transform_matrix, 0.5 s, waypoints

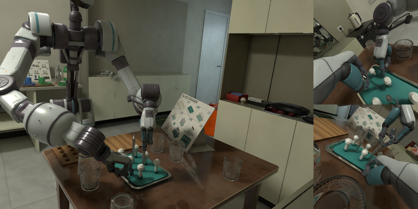R 721 7 23, -1 6 -100, -10 99 6, 0, tips 44 96 117, 40 136 150, 7 50 80. L 689 146 145, -1 -1 -100, -91 41 1, 0, tips 20 -44 152, 25 -71 154, 9 -56 87. Base. Camera 1494 -330 572, -81 53 -24, 53 85 7
right matrix: -0.995 -0.103 -0.014 0.721 -0.104 0.993 0.056 0.007 0.008 0.057 -0.998 0.023; gripper: 0.000; thumb: 0.044 0.096 0.117; index: 0.040 0.136 0.150; middle: 0.007 0.050 0.080
left matrix: -0.406 -0.914 -0.014 0.689 -0.914 0.406 -0.005 0.146 0.010 0.011 -1.000 0.145; gripper: 0.000; thumb: 0.020 -0.044 0.152; index: 0.025 -0.071 0.154; middle: 0.009 -0.056 0.087
base: 0.000 0.000 0.000

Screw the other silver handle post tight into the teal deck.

right matrix: -0.995 -0.098 -0.002 0.721 -0.098 0.995 0.004 0.005 0.001 0.005 -1.000 0.012; thumb: 0.045 0.096 0.118; index: 0.038 0.127 0.153
left matrix: -0.406 -0.914 -0.016 0.690 -0.914 0.406 -0.005 0.147 0.011 0.013 -1.000 0.143; thumb: 0.017 -0.058 0.151; index: 0.030 -0.059 0.152
